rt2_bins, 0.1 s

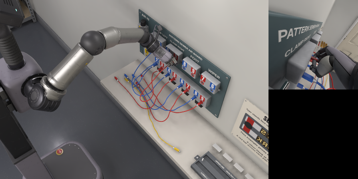R 645 -258 259, 47 -15 -87, -6 -99 13, 0, tips 11 37 86, 14 53 94, 6 38 52, -9 37 47. Base. Camera -62 -953 1269, 36 52 -77, 80 -60 -4

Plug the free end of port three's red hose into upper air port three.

0 126 128 128 128 128 128 255 127 123 133 127 132 134 128 128 129 128 127 129 128 128 128
